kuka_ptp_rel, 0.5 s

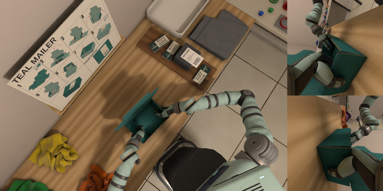R joints 41 51 -47 116 57 -43 -26, 498 -85 30, 64 9 -76, -2 99 10, 10, tips 13 28 104, 18 51 105, 4 50 105. L joints 52 57 -52 117 72 -53 -12, 488 96 51, 44 -2 -90, -7 100 -6, 36, tips 13 -13 104, 18 -62 105, 4 -62 105. Torso joints 196. Base. Camera 429 102 1197, 16 -15 -98, -66 -75 0

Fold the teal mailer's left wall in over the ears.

R: PTP_REL {A1 0.02, A2 0.01, A3 -0.02, A4 -0.06, A5 0.05, A6 0.05, A7 -0.05}
R: GRIP(0.0)
R: SET_thumb({thumb_x 0.0, thumb_y 1.1, thumb_z 0.5})
L: PTP_REL {A1 -5.38, A2 0.12, A3 2.07, A4 2.33, A5 -10.55, A6 3.63, A7 -0.29}
L: GRIP(9.3)
L: SET_thumb({thumb_x 0.6, thumb_y -17.3, thumb_z -3.4})
L: SET_index({index_x 0.0, index_y 11.8, index_z -2.7})
L: SET_middle({middle_x 0.0, middle_y 5.2, middle_z -1.1})
